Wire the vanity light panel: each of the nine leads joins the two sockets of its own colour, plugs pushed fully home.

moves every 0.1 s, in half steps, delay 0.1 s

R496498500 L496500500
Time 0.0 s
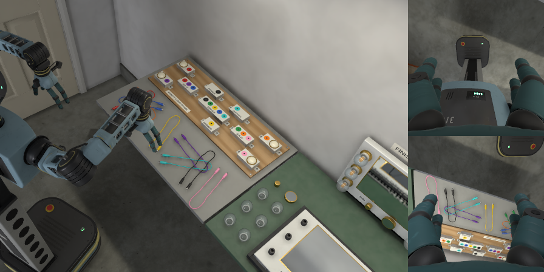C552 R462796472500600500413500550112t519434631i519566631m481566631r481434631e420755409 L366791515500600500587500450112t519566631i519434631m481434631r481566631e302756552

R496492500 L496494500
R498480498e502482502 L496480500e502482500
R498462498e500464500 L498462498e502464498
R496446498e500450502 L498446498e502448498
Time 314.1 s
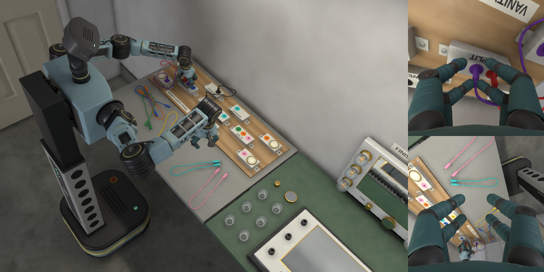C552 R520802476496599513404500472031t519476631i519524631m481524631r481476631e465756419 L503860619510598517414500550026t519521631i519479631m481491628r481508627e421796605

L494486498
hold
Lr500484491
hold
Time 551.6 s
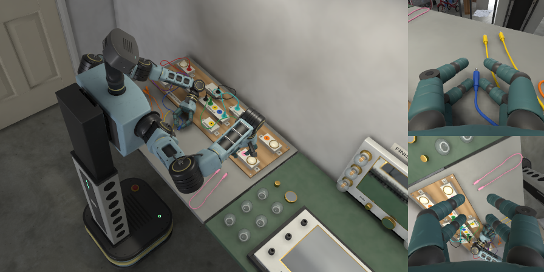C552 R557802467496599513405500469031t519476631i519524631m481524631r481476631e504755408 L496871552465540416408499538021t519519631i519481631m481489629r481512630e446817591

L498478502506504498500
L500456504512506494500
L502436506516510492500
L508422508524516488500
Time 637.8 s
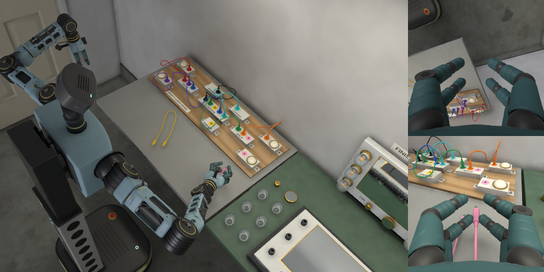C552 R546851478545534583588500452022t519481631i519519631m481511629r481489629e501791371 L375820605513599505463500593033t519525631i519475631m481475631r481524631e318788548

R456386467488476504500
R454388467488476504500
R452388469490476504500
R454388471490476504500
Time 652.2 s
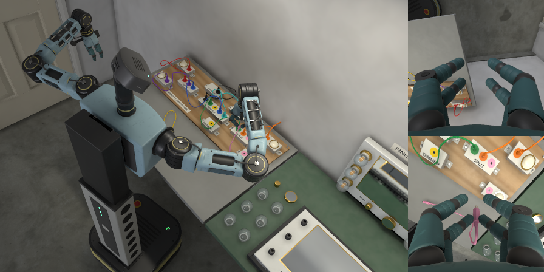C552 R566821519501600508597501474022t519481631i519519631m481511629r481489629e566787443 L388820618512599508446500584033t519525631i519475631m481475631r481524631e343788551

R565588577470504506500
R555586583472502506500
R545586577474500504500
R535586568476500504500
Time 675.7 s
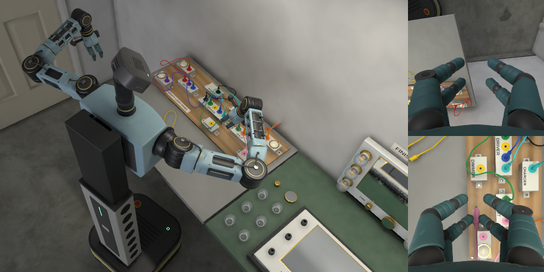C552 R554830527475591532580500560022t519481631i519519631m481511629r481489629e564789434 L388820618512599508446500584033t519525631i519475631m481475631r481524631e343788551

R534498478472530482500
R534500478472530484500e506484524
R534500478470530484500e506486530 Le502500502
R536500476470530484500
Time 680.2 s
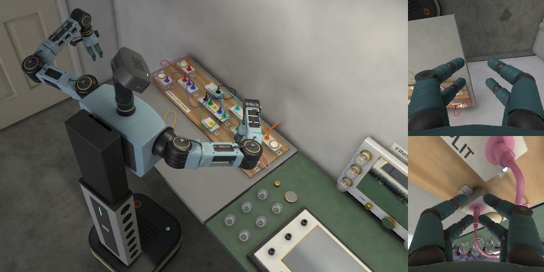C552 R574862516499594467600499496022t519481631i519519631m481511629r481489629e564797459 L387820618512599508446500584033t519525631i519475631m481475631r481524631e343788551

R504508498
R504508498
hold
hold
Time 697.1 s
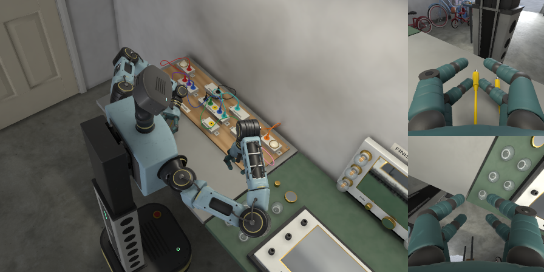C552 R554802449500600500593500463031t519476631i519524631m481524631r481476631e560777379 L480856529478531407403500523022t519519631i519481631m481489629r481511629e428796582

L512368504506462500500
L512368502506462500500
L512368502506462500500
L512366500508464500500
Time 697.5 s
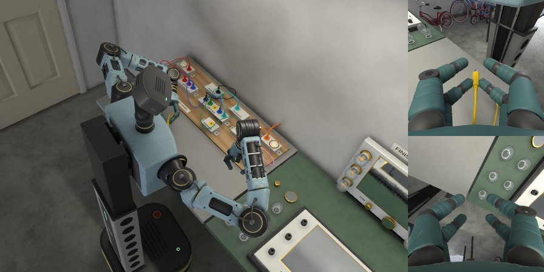C552 R554802449500600500593500463031t519476631i519524631m481524631r481476631e560777379 L482834531499536407400500501022t519519631i519481631m481489629r481511629e411788578

L514366498508462502500
L514368496510462502500
L516368496510462504500
L516368496512462504500e474500482
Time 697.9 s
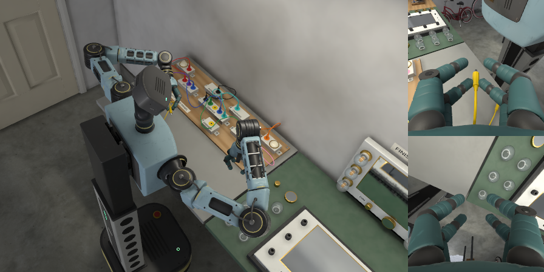C552 R554802449500600500593500463031t519476631i519524631m481524631r481476631e560777379 L485811531519542412402500479022t519519631i519481631m481489629r481511629e399784571

L518366494514460506500e488500492
L518366494514460506500e504498504
L518366492514460508500
L520368492514458508500
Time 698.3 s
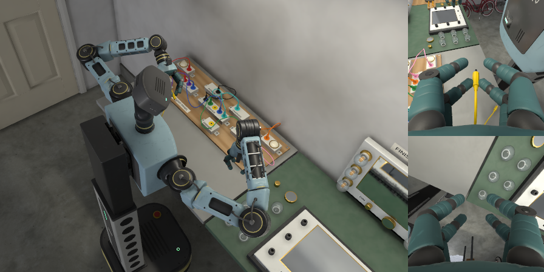C552 R554802449500600500593500463031t519476631i519524631m481524631r481476631e560777379 L489789531537551423410500457022t519519631i519481631m481489629r481511629e396784569

L522368490514458510500
L524368488514458512500
L530374484514458512500
L538382478514458514500e610420533
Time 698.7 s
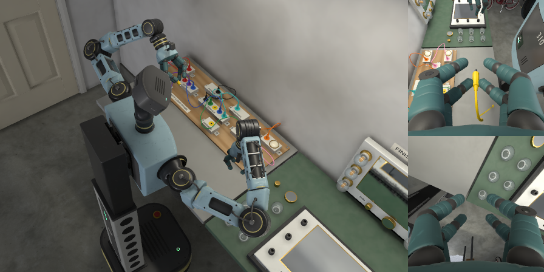C552 R554802449500600500593500463031t519476631i519524631m481524631r481476631e560777379 L493767530550561439423500436022t519519631i519481631m481489629r481511629e405779575

L548396467514458514500
L559412455512458516500
L577442441512458514500
L593472427510460514500
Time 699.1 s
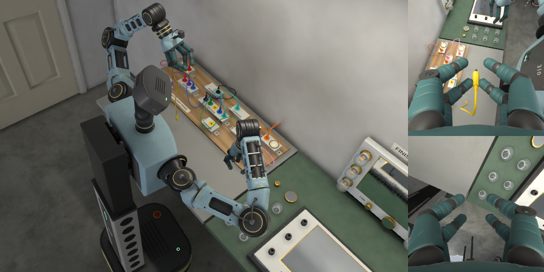C552 R554802449500600500593500463031t519476631i519524631m481524631r481476631e560777379 L501749526557570458441500419022t519519631i519481631m481489629r481511629e425764579

L603494419508462514500
L607504417508462514500e607412443
L607510417506462516500e603416429
L603520423506462516500e597426421
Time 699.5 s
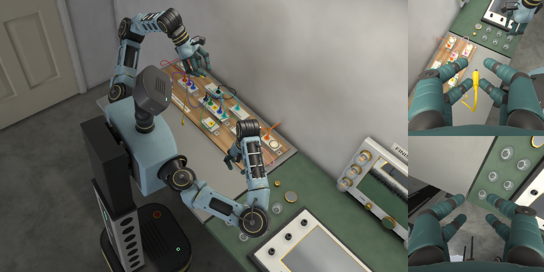C552 R554802449500600500593500463031t519476631i519524631m481524631r481476631e560776379 L520746512557579477463500407022t519519631i519481631m481489629r481511629e449744570

L585546443506462518500
L562574469506462518500
L528598508504462518500
L494608538502466516500
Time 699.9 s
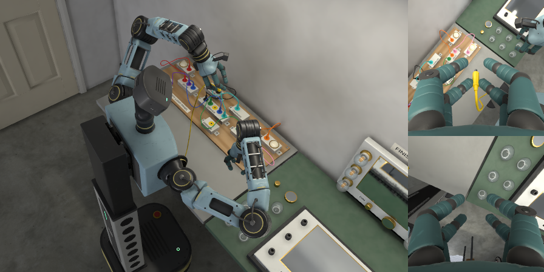C552 R554802449500600500593500463031t519476631i519524631m481524631r481476631e560776379 L533753504552585491482500402022t519519631i519481631m481489629r481511629e459738561

L465600562500470514500e468530538
L445588577500476512500e449536549
L433574585500478512500e433540553
L425564589500482512500
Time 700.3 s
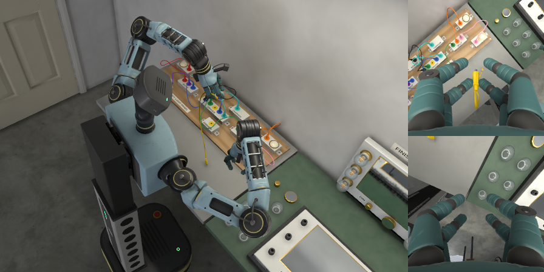C552 R554802449500600500593500463031t519476631i519524631m481524631r481476631e560777379 L529772514544590501502500400022t519519631i519481631m481489629r481511629e453744569

L421556591500482510500
L419550593500484510500
L419550595500484508500
L421550595500484510500
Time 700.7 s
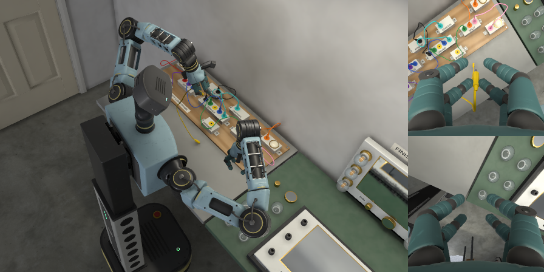C552 R554802449500600500593500463031t519476631i519524631m481524631r481476631e560776379 L518781528540592504511500401022t519519631i519481631m481489629r481511629e441752576

L429554597498482512500
L439560599498480514500
L455568603498478516500
L473576604496474520500
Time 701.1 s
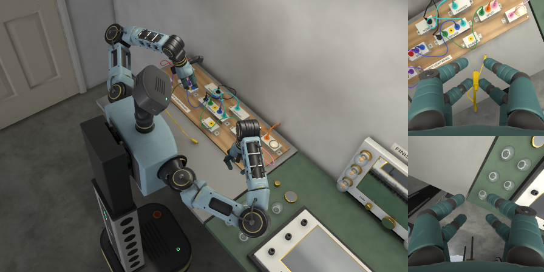C552 R554802449500600500593500463031t519476631i519524631m481524631r481476631e560776379 L505791545534594507522499402022t519519631i519481631m481489629r481511629e426764580

L495582604494472522500
L515588600492472524500e512518506
L537590594492472526500e540502510
L551590587492472526500e566492511
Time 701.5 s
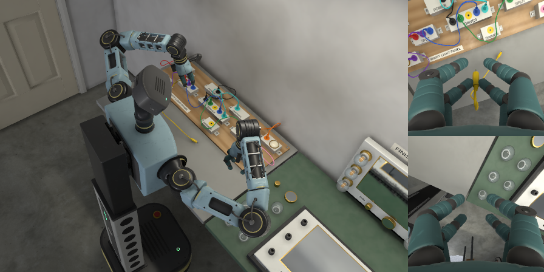C552 R554802449500600500593500463031t519476631i519524631m481524631r481476631e560777379 L503807565520598506538498408022t519519631i519481631m481489629r481511629e422772581

L565590579490474526500
L575588571488476526500
L587586559488482524500
L597582549488486522500
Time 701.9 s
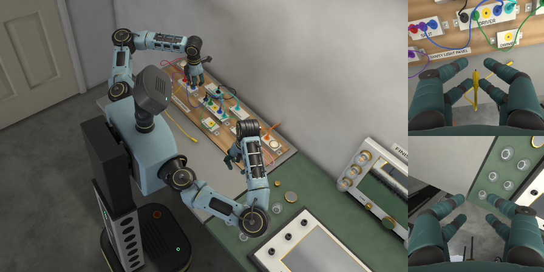C552 R554802449500600500593500463031t519476631i519524631m481524631r481476631e560776379 L512820576505600502551499414022t519519631i519481631m481489629r481511629e434771582

L606578535488492520500
L610574525488496520500
L600576515488498518500
L586580509488500518500
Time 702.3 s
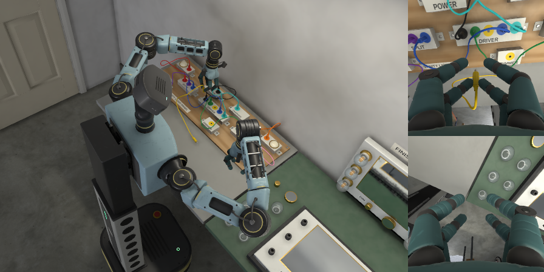C552 R554802449500600500593500463031t519476631i519524631m481524631r481476631e560776379 L529834584490599493556500417022t519519631i519481631m481489629r481511629e458774580

L558578503490500516500
L534570500492502512500
L516552498496502508500
L506534498498500504500
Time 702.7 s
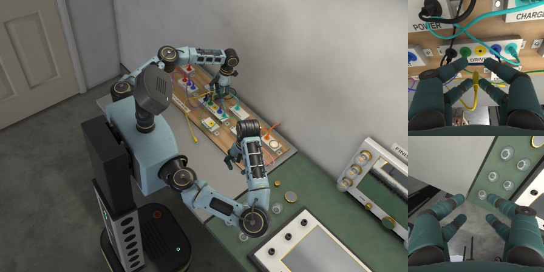C552 R554802449500600500593500463031t519476631i519524631m481524631r481476631e560776379 L541848585479597486557500418022t519519631i519481631m481489629r481511629e479783570

L500518498
L498508498500500500500
hold
hold
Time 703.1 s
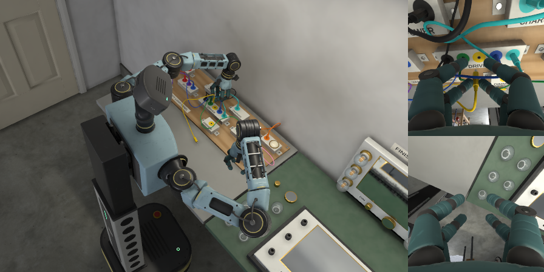C552 R554802449500600500593500463031t519476631i519524631m481524631r481476631e560776379 L542852585477596485557500418022t519519631i519481631m481489629r481511629e483787567

hold
hold
hold
L496496500
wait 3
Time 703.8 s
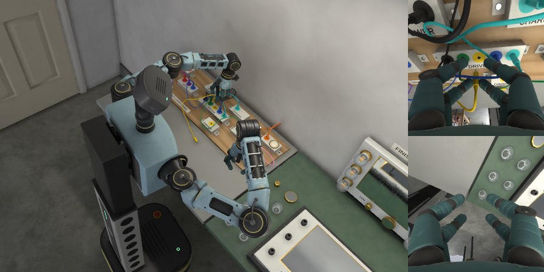C552 R554802449500600500593500463031t519476631i519524631m481524631r481476631e560776379 L542852585477596485556500417022t519519631i519481631m481489629r481511629e483787567

hold
L502510500
L508522500
L514530500498500500500
L516532500
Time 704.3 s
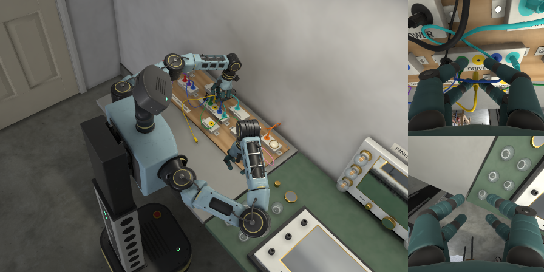C552 R554802449500600500593500463031t519476631i519524631m481524631r481476631e560776379 L543855585477596484556500417022t519519631i519481631m481489629r481511629e486789564

L510526498
L500520496
L494514496
L490510496
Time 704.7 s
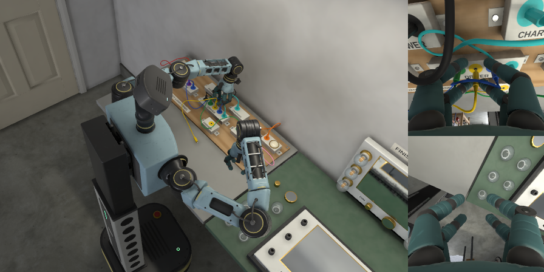C552 R554802449500600500593500463031t519476631i519524631m481524631r481476631e560776379 L545859585477596484556499417022t519519631i519481631m481489629r481511629e490792559

L490508496
L490506496
L494506498
L496508498
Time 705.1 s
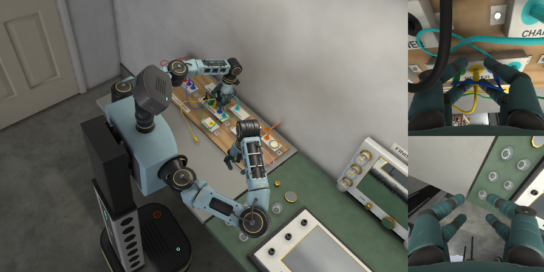C552 R554802449500600500593500463031t519476631i519524631m481524631r481476631e560776379 L544860585477596484556499417022t519519631i519481631m481489629r481511629e488792561

L498512500
L496516498
L496514498
L496512500
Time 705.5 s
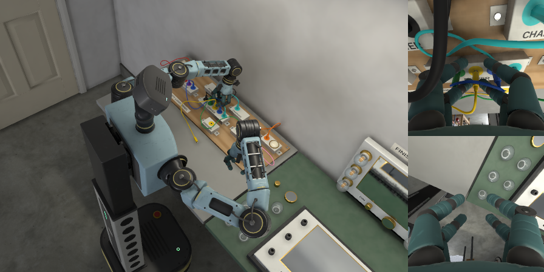C552 R554802449500600500593500463031t519476631i519524631m481524631r481476631e560776379 L544861585477596484556499417022t519519631i519481631m481489629r481511629e489793560

hold
hold
hold
L496502500t500503500i500498500m500495501r500505501
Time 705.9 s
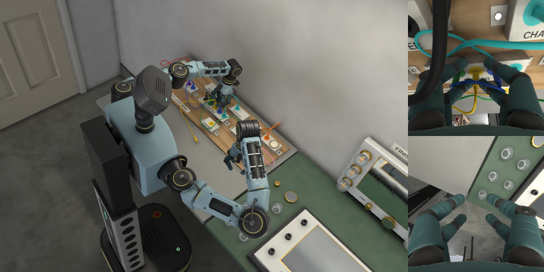C552 R554802449500600500593500463031t519476631i519524631m481524631r481476631e560776379 L544861585477596483556499417022t519519631i519481631m481489629r481511629e490794559

L496496500m500487502r500514502
L496496500t500504500m500485502r500515502
L496494498m500486501r500515502
L496490496m500492501r500512502
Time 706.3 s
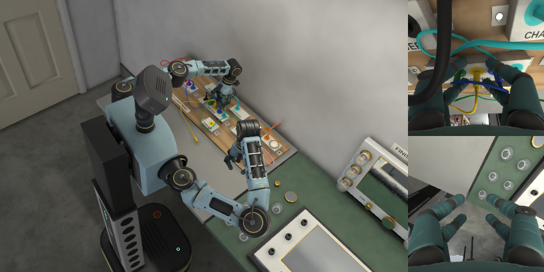C552 R554802449500600500593500463031t519476631i519524631m481524631r481476631e560776379 L544861585477596484556500417027t519522631i519479631m481479631r481519630e489793560

L496484496
L498480496t500499500
L498480496
Lm500498500r500505500
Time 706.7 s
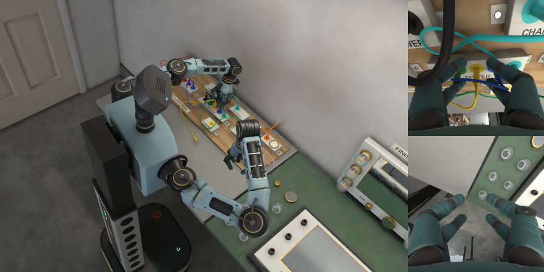C552 R554802449500600500593500463031t519476631i519524631m481524631r481476631e560776379 L544859585477596484556500417027t519522631i519479631m481474631r481525632e488792562

Lm500503500r500503500
Lm500505499r500501500
Lr500499500
Lm500503500
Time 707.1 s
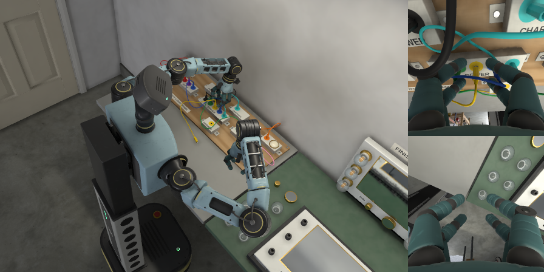C552 R554802449500600500593500463031t519476631i519524631m481524631r481476631e560776379 L544858585477596484556500417027t519522631i519479631m481476631r481527632e488791562

Lr500498500
L496500496r500498500
Lr500498500
L498502496r500498500
Lr500498500
Lr500498500
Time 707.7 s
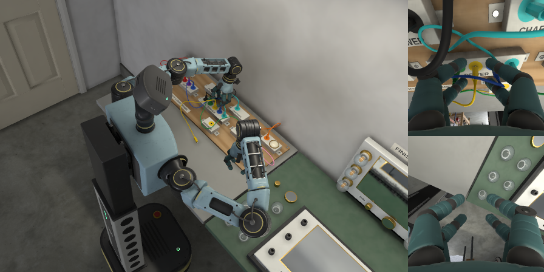C552 R554802449500600500593500463031t519476631i519524631m481524631r481476631e560776379 L544858584477596484556500417027t519522631i519479631m481478631r481523631e488791562

hold
hold
Lm500512499r500488499
Lm500518494r500482494
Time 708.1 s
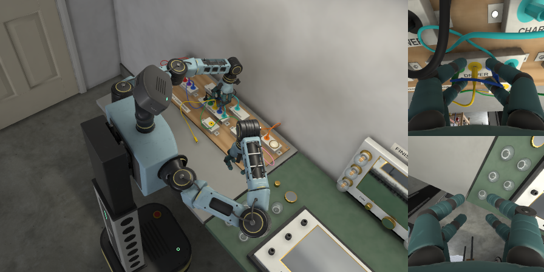C552 R554802449500600500593500463031t519476631i519524631m481524631r481476631e560776379 L544858584477596484556499417027t519522631i519479631m481478631r481521631e488791562

Lm500518493r500482493
Lm500517492r500483492
Lm500516491r500484492
Lm500516491r500484491
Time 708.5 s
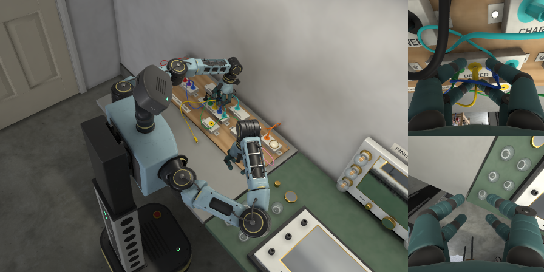C552 R554802449500600500593500463031t519476631i519524631m481524631r481476631e560776379 L544859584477596484556500417027t519522631i519479631m481491628r481508628e488791562

Lm500516491
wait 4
L494496496
hold
hold
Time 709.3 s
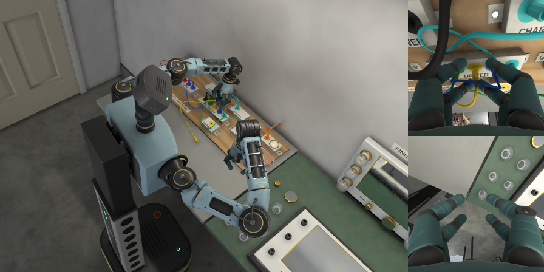C552 R554802449500600500593500463031t519476631i519524631m481524631r481476631e560776379 L544859584477596484556500417027t519522631i519479631m481492628r481508628e487791563

hold
hold
L496500500
L496502500
L496508500
